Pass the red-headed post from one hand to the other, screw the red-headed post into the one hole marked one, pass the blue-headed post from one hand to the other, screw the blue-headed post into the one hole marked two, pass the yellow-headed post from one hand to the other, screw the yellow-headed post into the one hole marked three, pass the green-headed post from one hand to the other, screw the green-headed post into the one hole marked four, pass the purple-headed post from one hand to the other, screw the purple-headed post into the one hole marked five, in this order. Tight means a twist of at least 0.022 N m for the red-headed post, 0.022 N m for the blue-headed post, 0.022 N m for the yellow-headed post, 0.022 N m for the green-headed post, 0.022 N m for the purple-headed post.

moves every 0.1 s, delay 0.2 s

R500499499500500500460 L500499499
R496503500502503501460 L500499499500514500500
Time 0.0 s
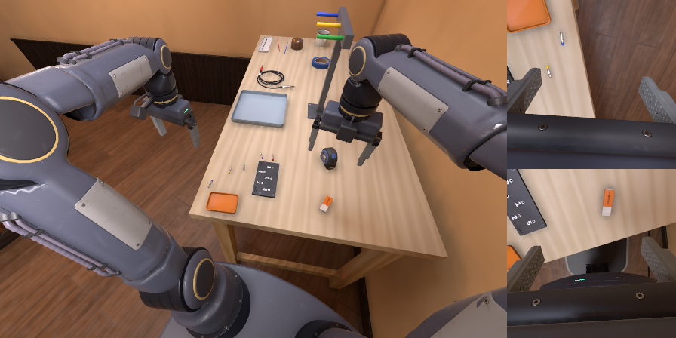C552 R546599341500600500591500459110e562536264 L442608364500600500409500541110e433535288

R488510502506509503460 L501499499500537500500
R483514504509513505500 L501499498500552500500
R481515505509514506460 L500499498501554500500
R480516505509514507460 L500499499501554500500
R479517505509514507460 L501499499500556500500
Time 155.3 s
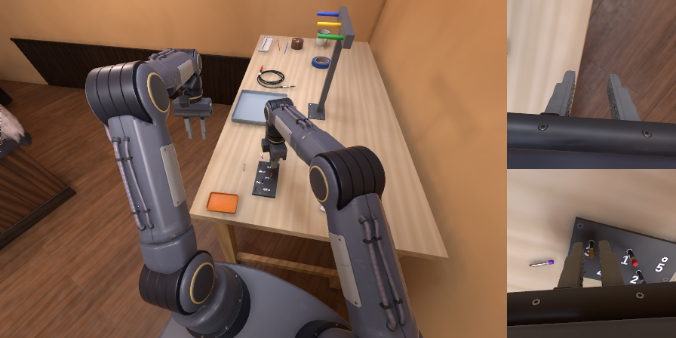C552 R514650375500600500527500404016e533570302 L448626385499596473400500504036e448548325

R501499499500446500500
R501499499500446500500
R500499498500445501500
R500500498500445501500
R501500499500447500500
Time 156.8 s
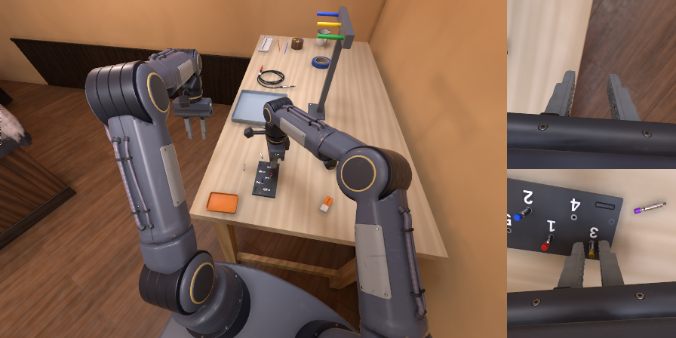C552 R513650375500600500483500599016e548573307 L448626385499596473400500504036e448548325

R500499499500446500500
R501499499500447500500
R501499499500446500500
R500500498500446500500
R500500499500450501500
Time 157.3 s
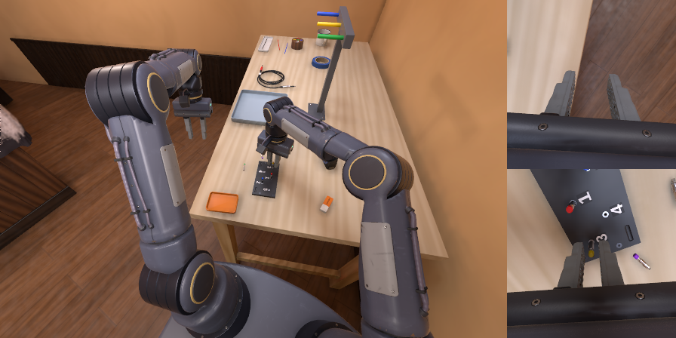C552 R514650375501600500408501538016e551576308 L448626385499596473400500504036e448548325

R500499499500468501500
hold
R501499498501498500500
R501499499501500500484
hold
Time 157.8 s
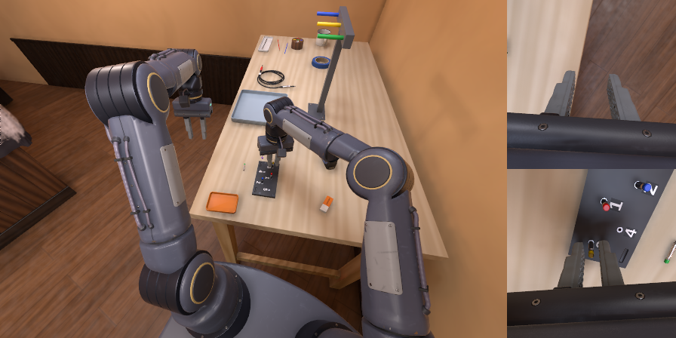C552 R513650375500600500402500481016e554578309 L448626385499596473400500504036e448548325

hold
hold
hold
hold
R500499498500504500500
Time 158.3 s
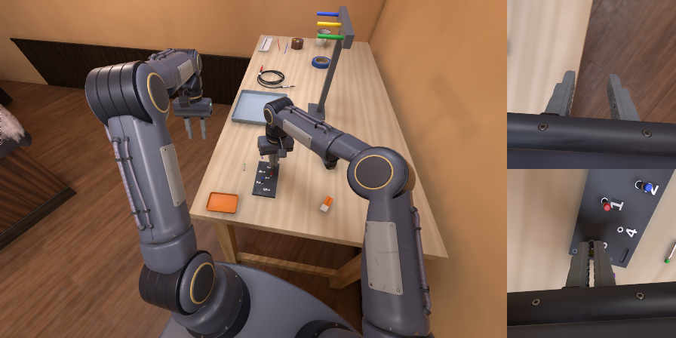C552 R514650375500600500402500481005e554577309 L448626385499596473400500504036e448548325

R500499498500522500500
R500499498500542500500
R500499498500552500500
R500499498500554500500
R500499498500553500500
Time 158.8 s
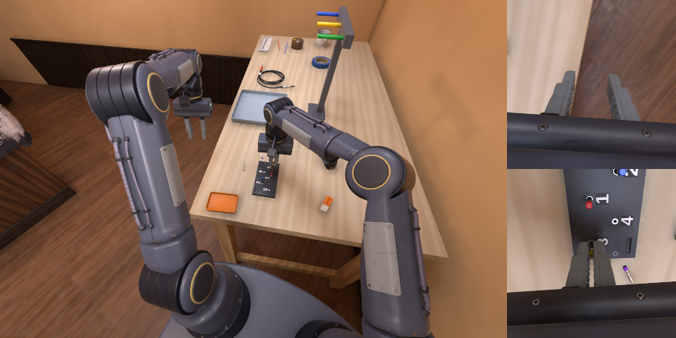C552 R514650375500600500403500523005e553576308 L448626385499596473400500504036e448548325

R500499498500553500500
R500499499500554500500
R500499499500553501500e495500500
R500499499500553500500
R500499499500554500500 L501499499
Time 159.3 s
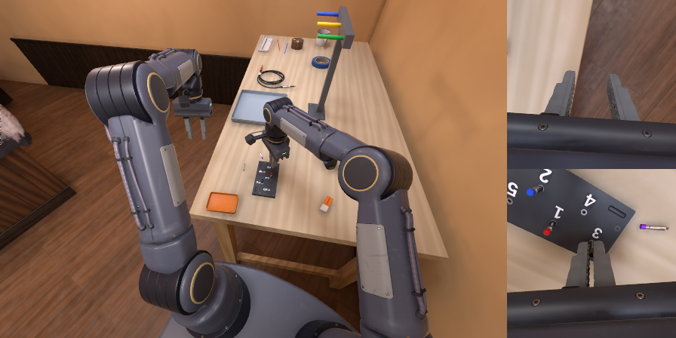C552 R514650375501600500468500595005e548574307 L448626385499596473400500504036e448548325

R500499498500554500500
R500499498501555500500
R500499499500555500500
R500499499500554500500
R500499499500553500500
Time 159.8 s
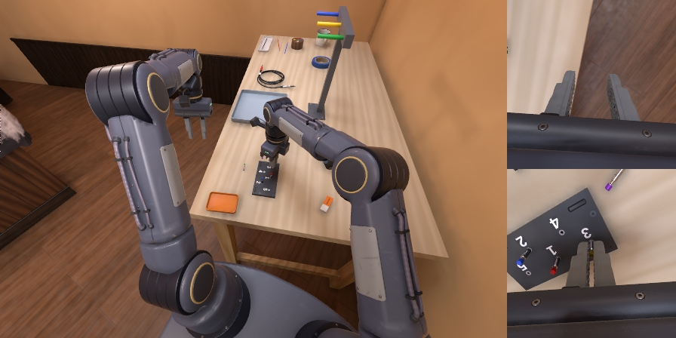C552 R514650375500600500564500577005e545572305 L448626385499596473400500504036e448548325

R500499499501554500500
R500499499501554500500
R500499499500554500500
R500499499500553500500
R500499498501553500500
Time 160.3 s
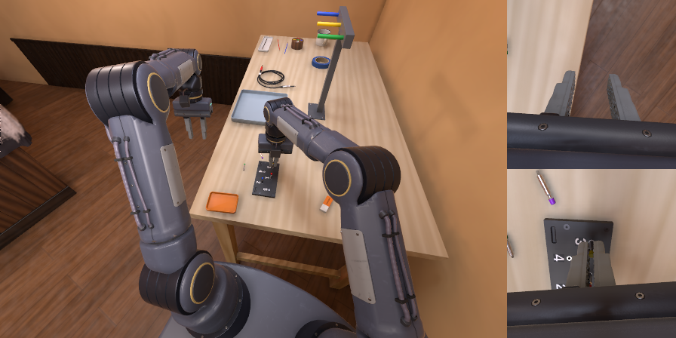C552 R514650375500600500599500487005e540570304 L448626385499596473400500504036e448548325

R501499498501554500500
R501499499500554500500
R500499499500554500500
R500499498500553500500
R500499498500554500500
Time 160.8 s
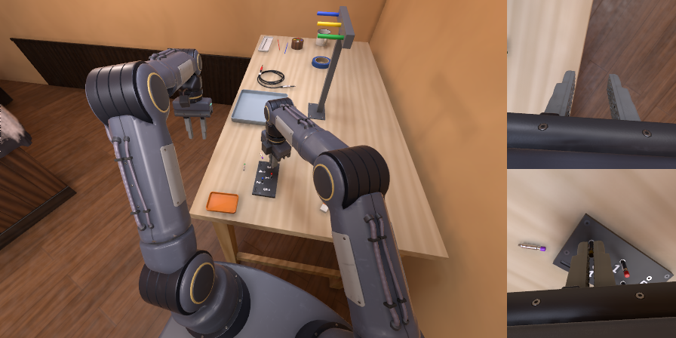C552 R514650375500600500542500409005e535569302 L448626385499596473400500504036e448548325

R500499498500554500500
R500499498500554500500
R500499498500554500500
R500499498500554500500
R500499498500551500511
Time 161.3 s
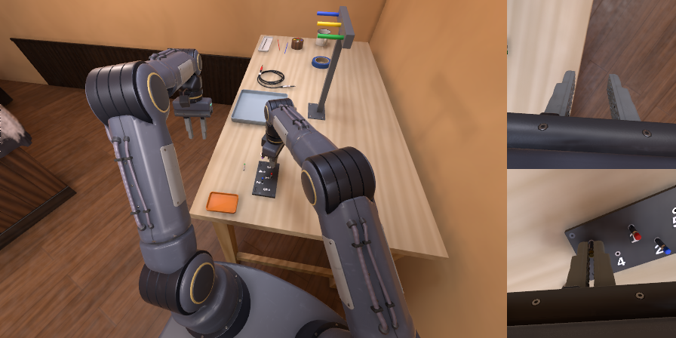C552 R514650375500600500446500416005e529569301 L448626385499596473400500504036e448548325

R500499498500532500500
R500499498500511500500
hold
hold
hold
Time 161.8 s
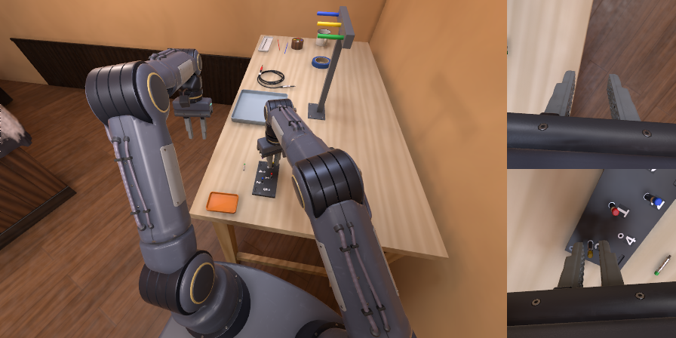C552 R513650375500600500408500461016e525570300 L448626385499596473400500504036e448548325

hold
R501499499500500500500
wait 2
R501500499500477500500
R501500499500454500500
R501499499500447500500
R500498499500447500500
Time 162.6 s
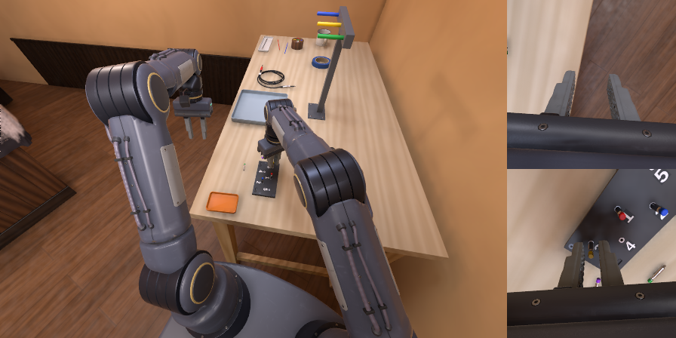C552 R514650375500600500420500441016e526570300 L448626385499596473400500504036e448548325

R500499499500447500500
R500499499500446500500
R500499498500447501500
R501499498500447501500
R501499499500446500500
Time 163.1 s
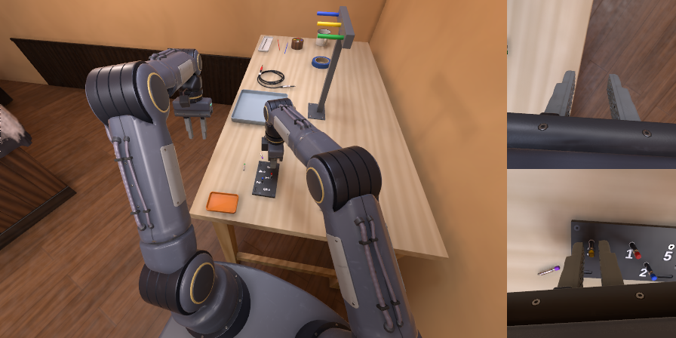C552 R513650375500600500507500400016e532569302 L448626385499596473400500504036e448548325

R501499499500446500500
R500500499500446500500
R500500499500447500500
R500499498500445500500
R501499498500447500500
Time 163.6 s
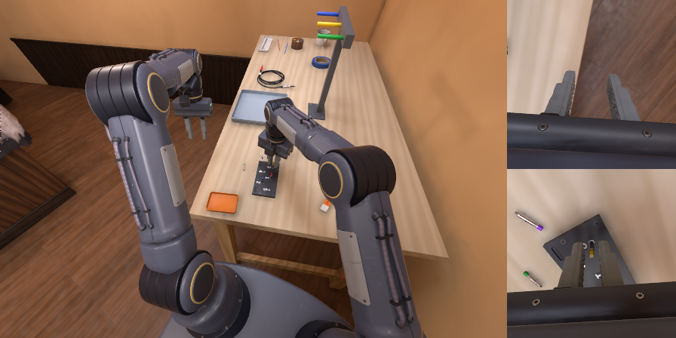C552 R514650375500600500589500454016e537570303 L448626385499596473400500504036e448548325

R501499499500447500500
R500499499500447500500
R500500498500447500500
R501500498500447500500
R501499499500447500500
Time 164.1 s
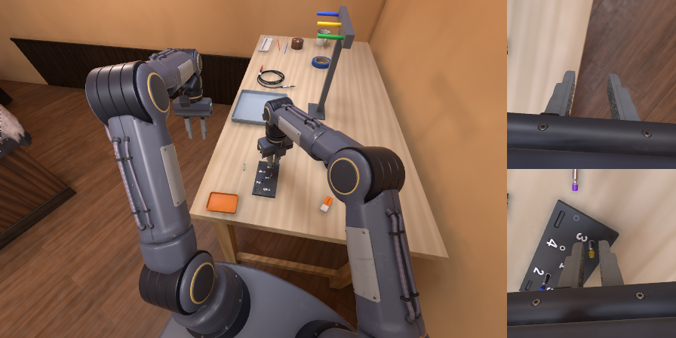C552 R514650375500600500586500551016e542571305 L448626385499596473400500504036e448548325

R500499499500447500500
R500499499500446500500
R501499499500447500500
R501499499501447500500
R501499499501447501500
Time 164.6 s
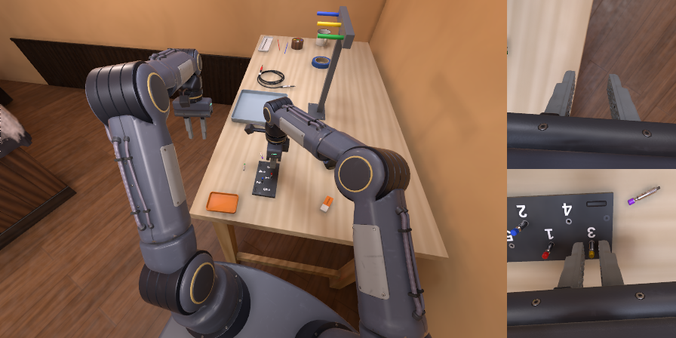C552 R514650375500600499503501600016e547573306 L448626385499596473400500504036e448548325

R501499499500446500500
R500499499500445500500
R500499499500445500500
R501499498500447500500
R501500498500447500500
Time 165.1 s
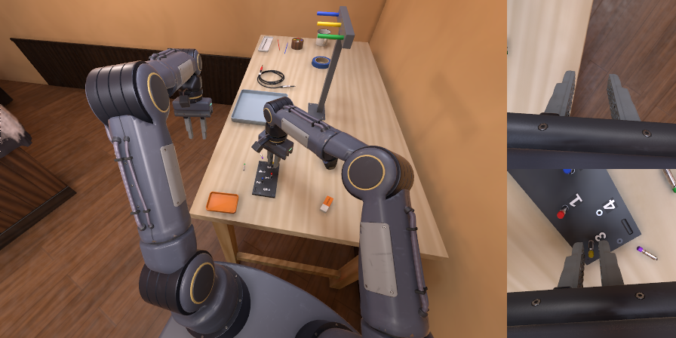C552 R514650375500600500417500555016e551575308 L448626385499596473400500504036e448548325

R500500499500451500500
R500499499500469500500
hold
hold
R500499499500500501484
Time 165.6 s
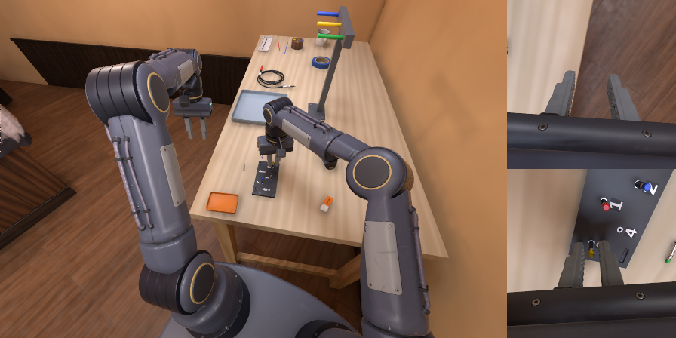C552 R514650375501600500402500481016e553578309 L448626385499596473400500504036e448548325

hold
hold
hold
hold
hold
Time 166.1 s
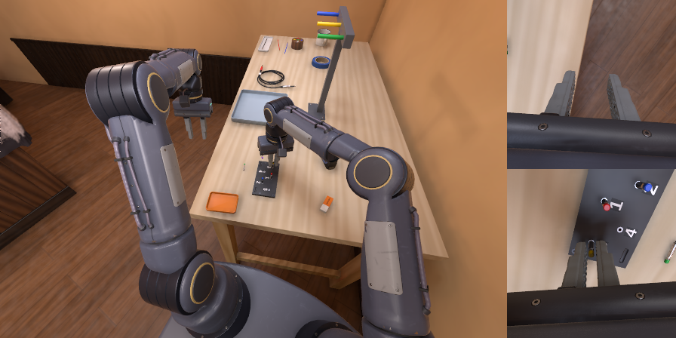C552 R514650375500600500402500480006e554578309 L448626385499596473400500504036e448548325

R500499498501504500500
R500499498500523500500
R500499498500543500500
R500499498500551499500
R500499498500554499500
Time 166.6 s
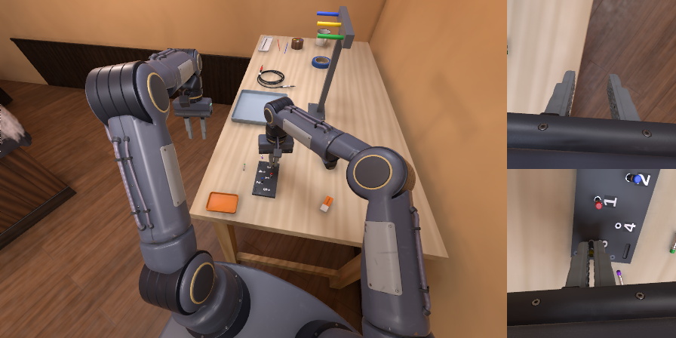C552 R514650375500600500400500504005e553577309 L448626385499596473400500504036e448548325

R500499498500553500500
R500499498500553500500e496499500
R500499498500553500500
R500499498500553500500
R500499498500553500500
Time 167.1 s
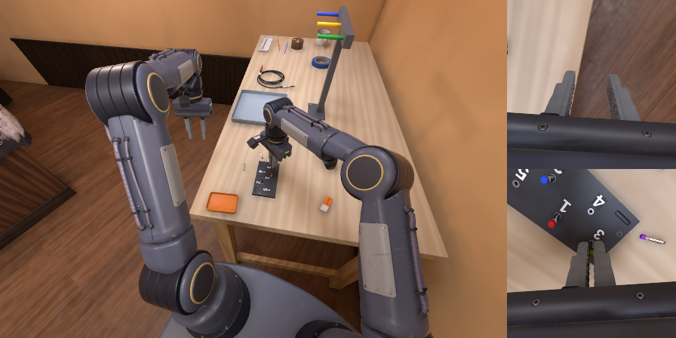C552 R514650375500600500450500587005e550575307 L448626385499596473400500504036e448548325

R500500498500555500500
R500500498500554500500
R500499499500554500500
R500499499500554500500
R500499499500553500500
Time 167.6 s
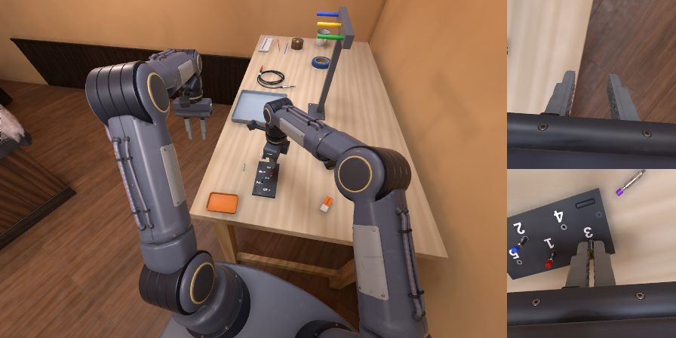C552 R514650375500600500547500588005e546572306 L448626385499596473400500504036e448548325

R500499499500554500500
R500500499500553501500
R500500498500554500500
R500500499500554500500
R500499499500553500500
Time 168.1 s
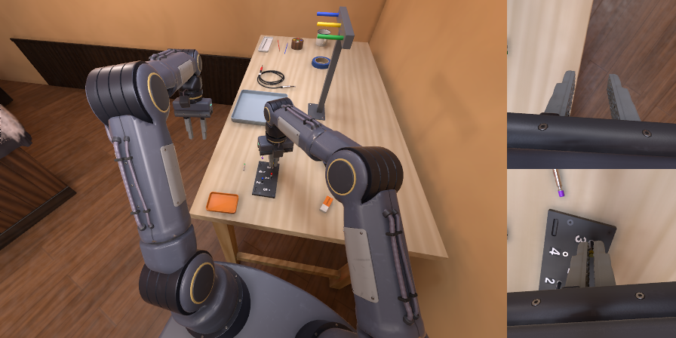C552 R514650375500600500600500507005e541571305 L448626385499596473400500504036e448548325

R500499499500553500500
R500500498501555500500
R500500498501553500500
R500500499500554500500
R500500499500554500500
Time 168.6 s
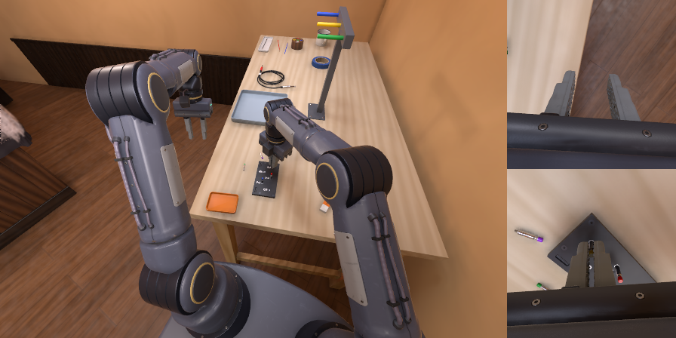C552 R514650375500600500559500419005e536570303 L448626385499596473400500504036e448548325

R501499499500554500500
R501499499500554500500
R501500498500554500500
R500500498501554500500
R500500498500554500500
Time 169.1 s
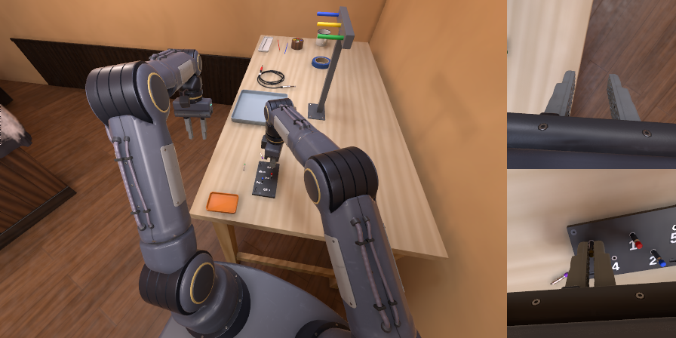C552 R514650375500600500463500407005e531570302 L448626385499596473400500504036e448548325

R500500499500549500511
R500499498500532500500
R500499498500511500500
R500499498500502500500
R501499499
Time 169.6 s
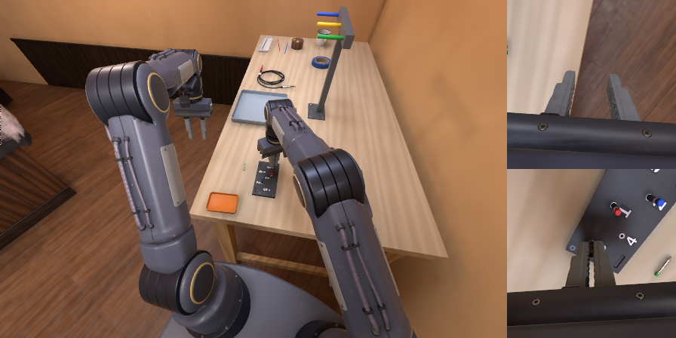C552 R514650375500600500408500461011e526570300 L448626385499596473400500504036e448548325

hold
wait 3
R501499499500477500500
R501499499500454500500
R501499499500447500500
R500499499500446500500
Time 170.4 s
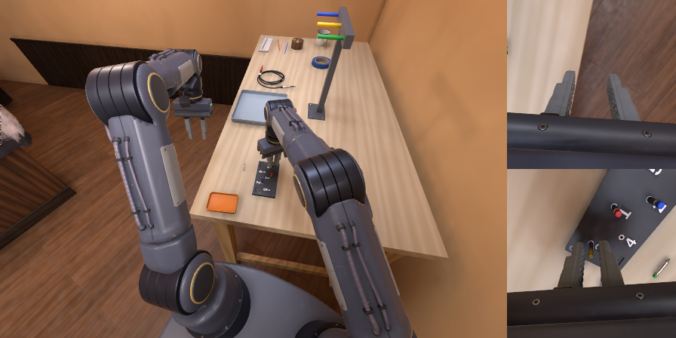C552 R514650375500600500414500449016e526570300 L448626385499596473400500504036e448548325

R500499499500446500500
R500499499500447500500
R500499499500446500500
R501499498500446501500
R501499498500446501500
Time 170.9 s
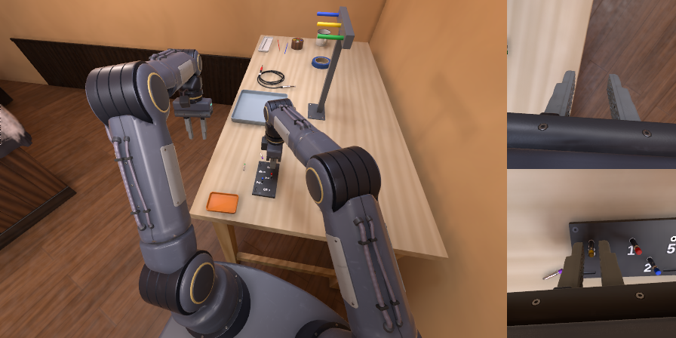C552 R513650375500600500497500400016e532570302 L448626385499596473400500504036e448548325

R501500499500446500500
R500500499500446500500
R500499498500446500500
R500499498500446500500
R501499499500445500500
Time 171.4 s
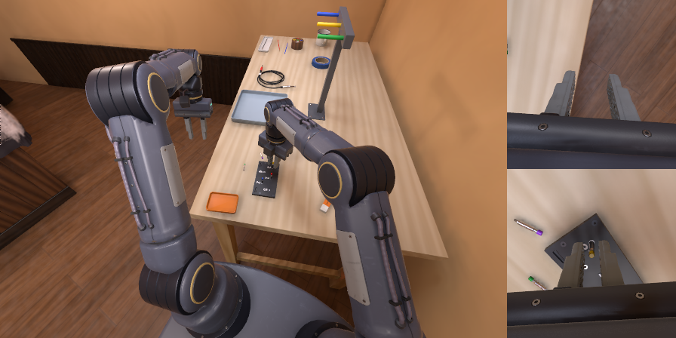C552 R514650375500600500583500444016e538570303 L448626385499596473400500504036e448548325

R501500499500446500500
R500499499500447500500
R500499498500446500500
R501499499500445500500
R501500499500447500500
